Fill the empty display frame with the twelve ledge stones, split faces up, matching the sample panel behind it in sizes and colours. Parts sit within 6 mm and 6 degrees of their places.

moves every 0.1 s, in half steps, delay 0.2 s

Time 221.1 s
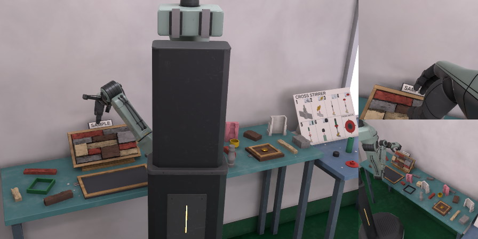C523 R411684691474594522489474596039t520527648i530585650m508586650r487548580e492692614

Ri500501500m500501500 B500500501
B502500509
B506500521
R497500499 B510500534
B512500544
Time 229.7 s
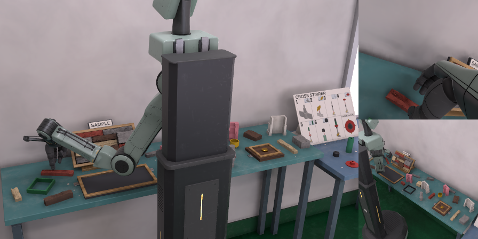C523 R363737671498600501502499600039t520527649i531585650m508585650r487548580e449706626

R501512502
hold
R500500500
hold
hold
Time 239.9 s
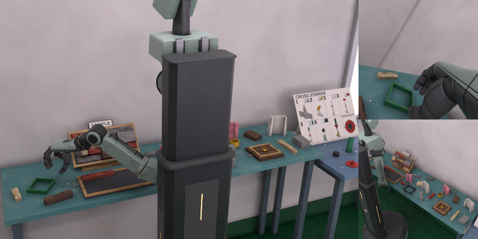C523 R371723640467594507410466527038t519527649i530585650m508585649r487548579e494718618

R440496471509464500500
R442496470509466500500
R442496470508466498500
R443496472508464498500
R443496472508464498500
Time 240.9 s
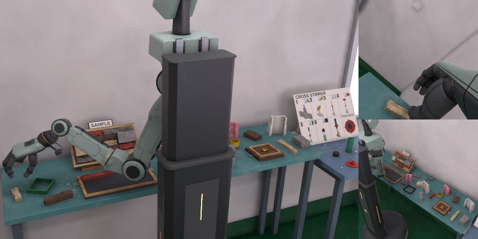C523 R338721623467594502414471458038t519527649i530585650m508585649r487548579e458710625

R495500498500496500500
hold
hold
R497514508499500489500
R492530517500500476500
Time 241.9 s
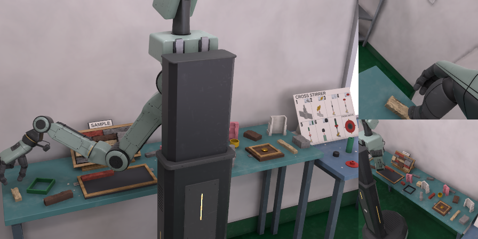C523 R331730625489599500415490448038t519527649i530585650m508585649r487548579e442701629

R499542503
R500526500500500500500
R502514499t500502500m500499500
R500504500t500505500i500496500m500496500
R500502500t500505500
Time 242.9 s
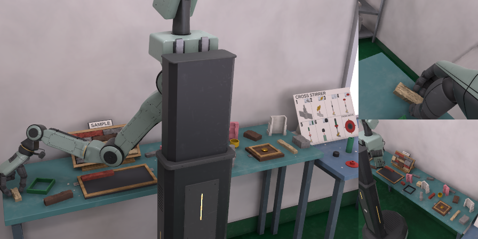C523 R331744627500600500415500448027t519534649i530581650m508580650r487548579e438698630

Rt501509498i500498500m500497499r500501499
Rt502519494i499494498m500494497r500500497
Rt502525492i499491497m500489496r500500496
R501496502t502522493i499490497
R503472501500500504500i499489497r500500497
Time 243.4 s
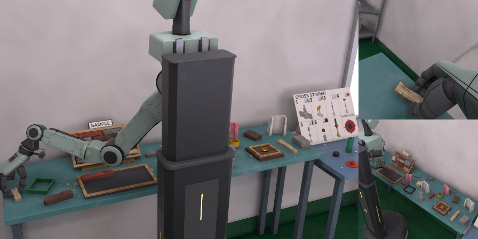C523 R331744627500600500415500448023t520536648i531579650m508579650r487549578e438698630

R505446502500502509500r500500497
R518430509500508513500m499489496r500500497
R532428516500512518500r500501497
R548444526500518520500r500501497
R561466536499522521500
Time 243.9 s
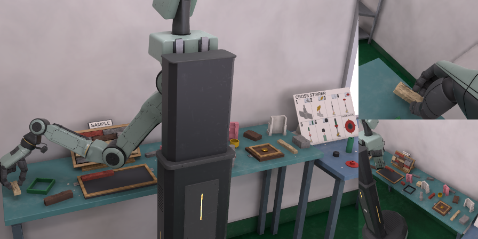C523 R333734628494600500413495450022t520537648i531578650m509578650r487548573e441701630

R570482542499526521500r499501497
R573488543499530521500
R576492544497530517500
R579492547497532512500r500502499
R581492550498534510500
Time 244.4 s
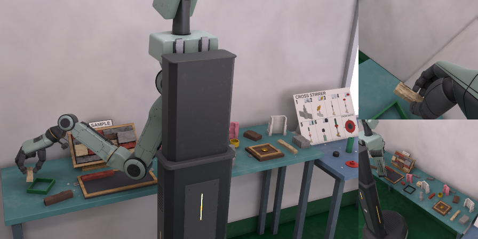C523 R349724638474596503407476471022t520537648i531578650m508578650r486550568e465712627

R584492551496534506500
R584490553495534503500
R584490553494536501500
R584490553496536500500
R584490553496536500500
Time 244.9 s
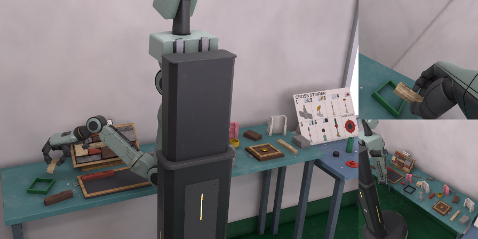C523 R371721652467594509406467502022t520537648i531578650m508578650r486552567e488718621

R583490554495536498500
R583492554495536498500
R582492552496536500500
R582490552497536499500
R572490546497530499500
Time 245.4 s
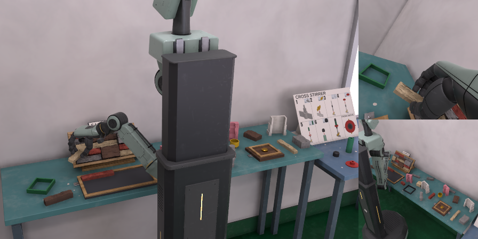C523 R394718667470594514412467535022t520537648i531578650m508578650r486552567e503718614

R560494538497526499500
R538498524499518498500
R513500509
hold
hold
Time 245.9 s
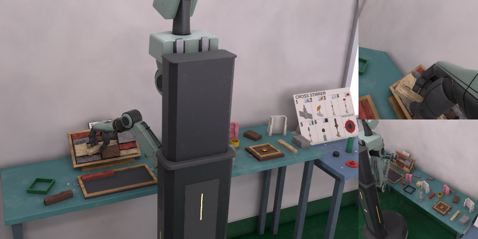C523 R412716678473595518424468557022t520537648i531578650m508578650r486552567e509717608

hold
B500500502
B500500508
B500500515
B500500521
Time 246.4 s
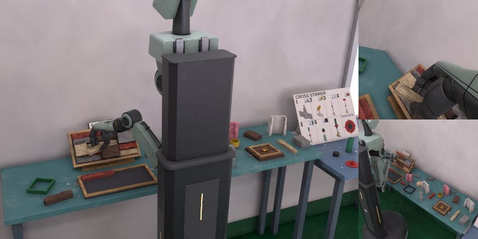C523 R412716678474595519424468557022t520537648i531578650m508578650r486552567e509717608

B500500527
B500500533
R499498498 B500500539
B500500544
B500500548
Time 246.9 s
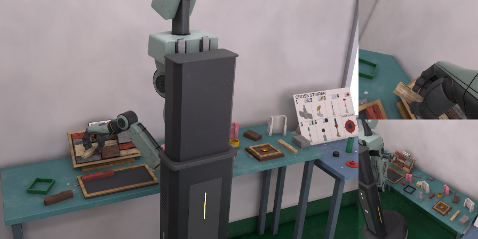C523 R405716669473595516420468550022t520537648i531578650m508578650r486552567e508717608

R500500500 B500500552
B500500556
B500500560
B500500562
R499500498t501520494m499489496 B500500564
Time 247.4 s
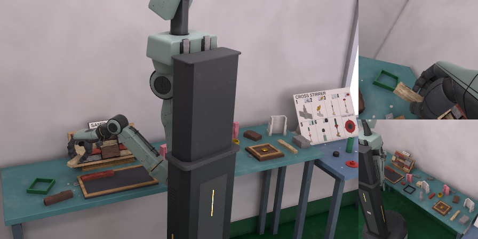C523 R394716649470595511411468534022t520537648i531578650m508578650r486552567e506717609

B500500566
B500500567
B500500567
B500500567
B500500566
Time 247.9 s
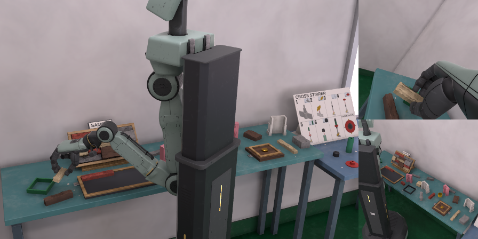C523 R385716619468595503406468511022t520537648i531578650m508578649r486552567e504717609

B500500564
B500500562
B500500560
B500500557
B500500552
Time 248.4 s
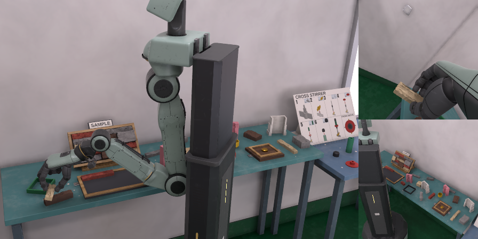C523 R384716588469595495406468487022t520537648i531578650m508578649r486552567e501717608

B500500548
R501498502 B500500543
B500500538
B500500533
B500500527
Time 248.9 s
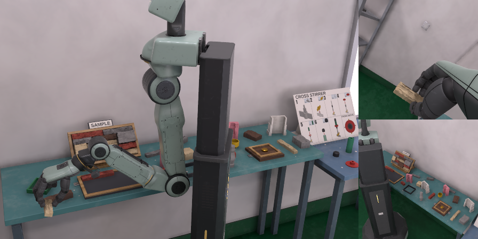C523 R388716564470595489411468468022t520537648i531578650m508578649r486552567e500717607

B500500521
R498500501 B500500515
R499500503 B500500508
B499500502
B492500500
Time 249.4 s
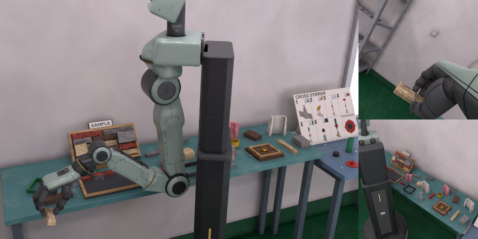C523 R392716553472595486414468460022t520537648i531578650m508578649r486552567e499717606

B481500499
B471500499
B462500499
B454500499
B448500499
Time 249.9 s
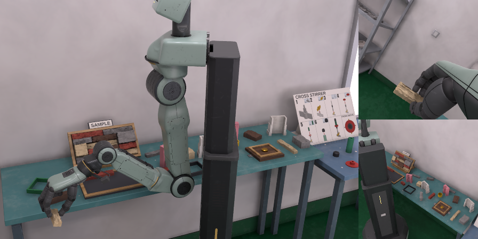C523 R399716552472595486414469459022t520537648i531578650m508578649r486552567e506717606

B445500499
B443500500
B444500500
B447500500
B451500499
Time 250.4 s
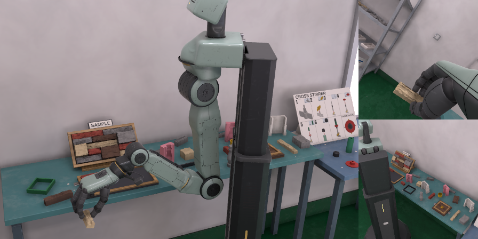C523 R428716550472595486414468460022t520537648i531578650m508578649r486552567e535717603

B458500499
B466500499
B475500500
B486500500
B496500499
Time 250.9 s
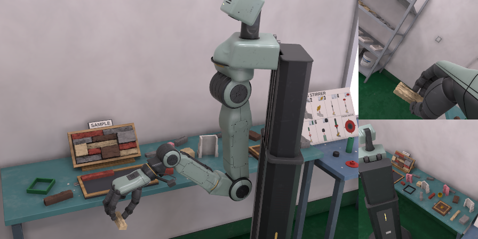C523 R454715549471595486414468460022t520537648i531578650m508578649r486552567e561717602

B500500493
B501500482
B500500471
B500500463
R501498502 B500500455
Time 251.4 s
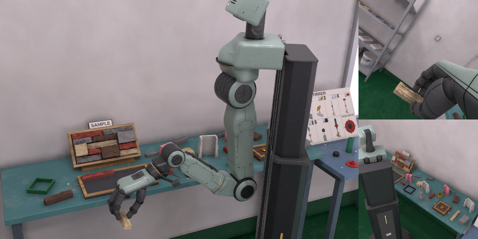C523 R456716551471595487413468462022t520537648i531578650m508578649r486552567e564717602

B500500448
B500500443
R501500502 B500500440
B500500439
B500500439
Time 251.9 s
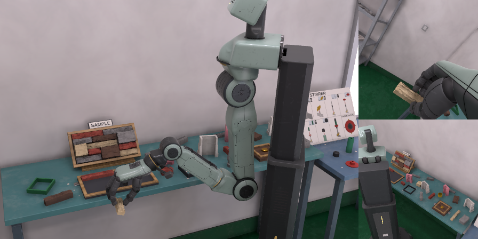C523 R450716573469595492408468478022t520537648i531578650m508578649r486552567e566717602

B500500441
B500500444
B500500450
B500500457
B500500466
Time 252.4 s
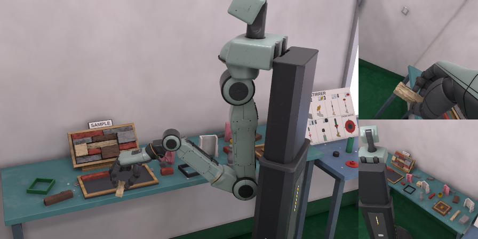C523 R449716601468595499405468500022t520537648i531578650m508578649r486552567e568717603

R499500498 B500500475
B500500485
R499498498 B500500494
hold
hold
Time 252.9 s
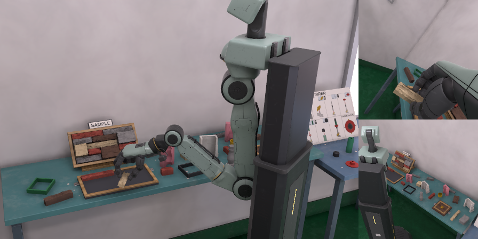C523 R450716616468595503406468512022t520537648i531578650m508578649r486552567e569717604

R501500502
R503502507499506498500
R507504514496514497500
R510508522496520495500
R514512529495526494500
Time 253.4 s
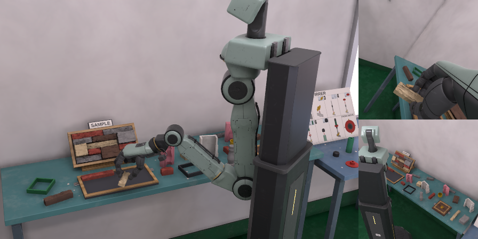C523 R451716617469595504406469515022t520537648i531578650m508578649r486552567e569717604

R518512534495530494500t501520494i498489496
R519512535495532494500
R520514537496534491500
R520514537496534491500
R520514537497534493500
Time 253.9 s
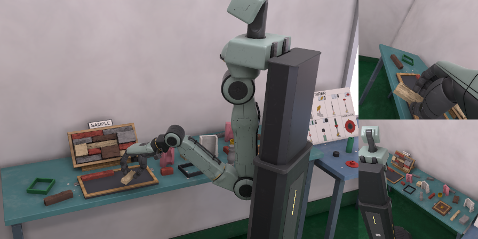C523 R455720626476597506412476541022t519536648i530578649m508578649r486552567e570717604

R521514536497534495500
R522514534497534495500
R522514534499534494500
R521514536499534494500
R523514536499534494500
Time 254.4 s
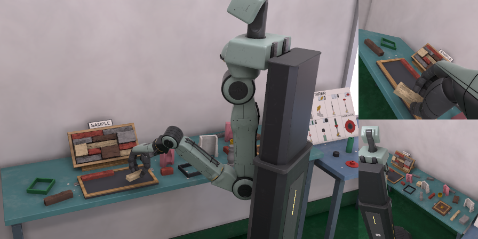C523 R462724636484598508429483569022t519536648i530578649m508578649r486552567e569717604

R525514535502532495500
R524514533502532495500
R522510527500528496500
R517508523500522496500
R509506514501512497500
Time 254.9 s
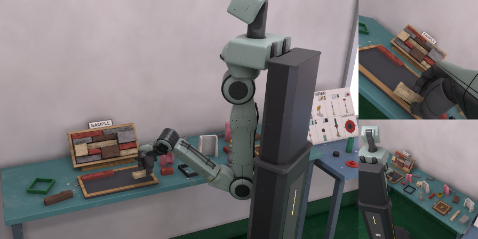C523 R469728646492599512454486588022t519536648i530578649m508578649r486552567e566718604

R502502504502504499500
hold
hold
R494518511
R491534524
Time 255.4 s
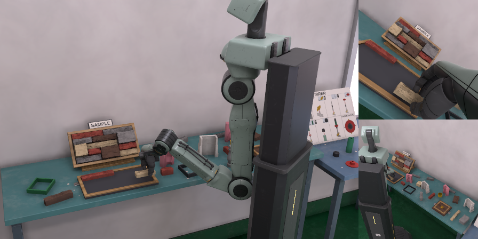C523 R471729648494599513461486591022t519536648i530578649m508578649r486552567e564718605

R490536527
R492530521
R494518511
hold
hold
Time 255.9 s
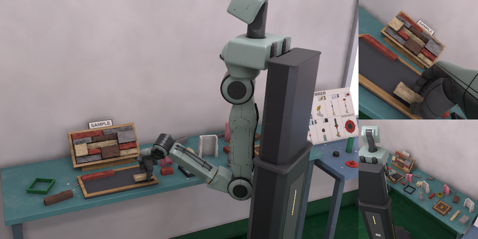C523 R469737654495599512461487591022t519536648i530578649m508578649r486552567e565718604

hold
R501500502497500499500
R500504504489500496500
R498508505481500491500
R496508506481500491500
R497508504489500496500
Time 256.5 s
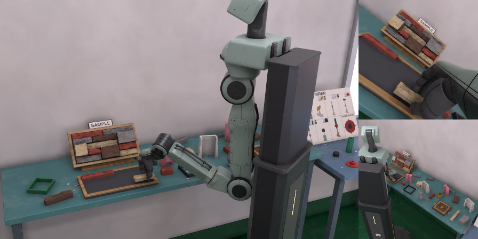C523 R468738654496600509461490591022t519536648i530578649m508578649r486552567e563718604

R501508502
R505508497
R505506497
hold
R502502499
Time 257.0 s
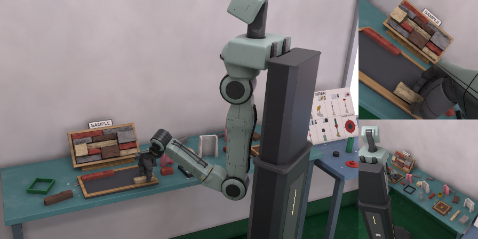C523 R469740654500600500460500592022t519536648i530578649m508578649r486552567e560718604

hold
Ri499490497m500489495
R500502500499500498500t501514496i499493498m500492497
R500504500t500504499i500498499m500498499
Rt500499500i500501500m499500500
Rm500501500
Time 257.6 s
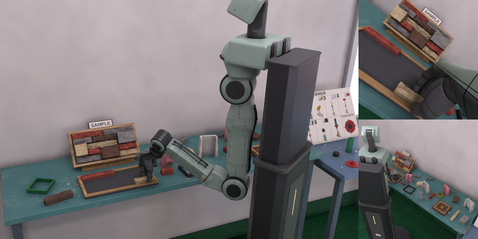C523 R469740654500600499461501592022t519536648i530578649m508578649r486552567e560718604

Rt500498500
Ri499500500m500501500
R502498499503500501500t500497500i500501500m500501500
R502472499504500505500t500491501i500506500m500505500r500499502
R499442507507498510500t500491500i501507500m500505500r500497507
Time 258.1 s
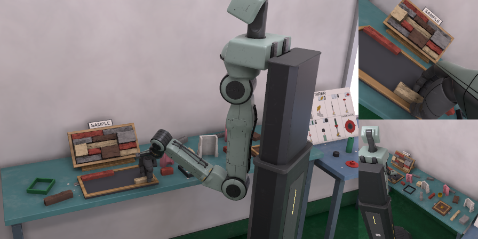C523 R469741654500600499461501592026t519535648i530580649m508581650r486552567e560718604

R495428531510496513500t500494500m500503500r500497508
R490432555514496516500t500498500i500501500r500498508
R485452577517496517500r500499506
R483472592519494513500i500498500r500500504
R483482596519492513500
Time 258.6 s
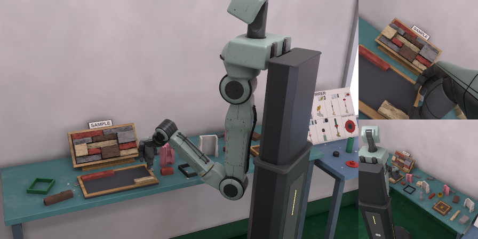C523 R467725663489599509459487590040t519526648i530587649m508585650r486548577e558718605

R487482599520492515500
R494484600519492513500
R503488600520492510500i500500501
R517488598520492506500
R533492595519490502500
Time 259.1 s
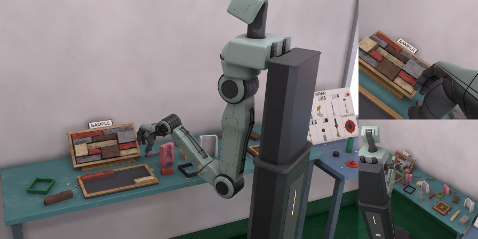C523 R463719691476594524454467583039t519527649i530585649m508585650r486549579e553718607

R551496586514490498500
R564498580513490494500
R570500578510490489500
R570502578507490486500
R562502581504488485500
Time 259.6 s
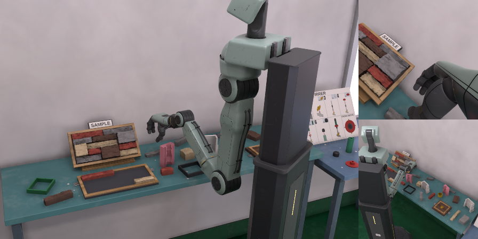C523 R476718717475591534446458572039t519527649i530585650m508585650r486549579e551718612

R558504586501488484500
R552504588500488482500
R545504587498488481500
R536504578497490484500
R527502562497492488500
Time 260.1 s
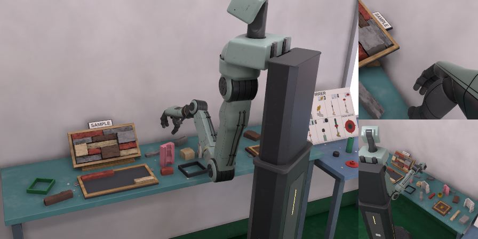C523 R493719740485593533431466564039t519527649i530585650m508585650r486549579e547715629

R515500533
R503498507501500497500
hold
hold
R500500500500500500500
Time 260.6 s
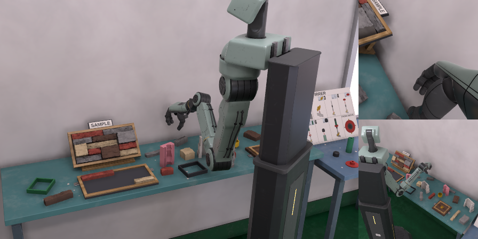C523 R498719751490595531426472561039t519527649i530585650m508585650r486549579e546711643

hold
R506508504493500499500
R513522509482500495500
R520532515473500490500
R526538519468500488500
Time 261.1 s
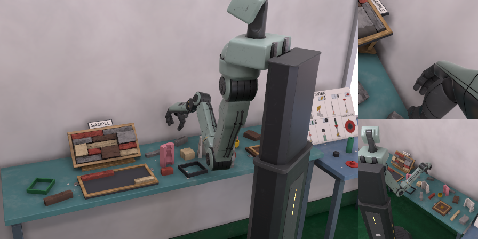C523 R499721751491596527426476562039t519527649i530585650m508585650r486549579e546711644

R526546517469500490500
R521558512475500494500
R512558507485500496500
R504546505
R500532500499500498500
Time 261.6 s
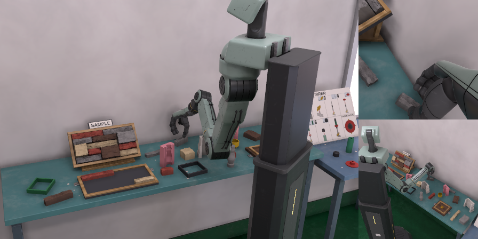C523 R506734754499600501424499565039t519527649i530585650m508585650r486549579e546704657

R501518497i500498500
R500506500t500504500i500495500m500496500
R500504500t500505500i500494500m500495500
Rt500505500i500494500m500495500
Rt500504500i500493500m500495500
